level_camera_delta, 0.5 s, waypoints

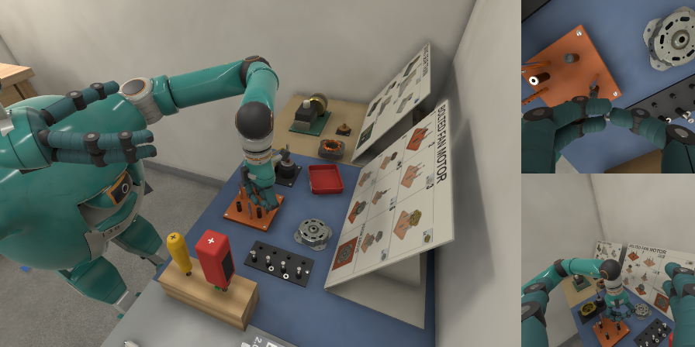R -196 174 335, 81 9 57, 56 16 -82, 126, tips 0 -75 146, 12 74 147, -12 74 147. L -28 504 464, 0 100 0, 54 0 -84, 0, tips 0 10 129, 12 -5 129, -12 -9 131. Base. Camera 1387, -4 66 75, 100 6 0

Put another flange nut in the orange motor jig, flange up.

R500500500 L493531522500470501501t500498498i500500500m500505497 B500500500
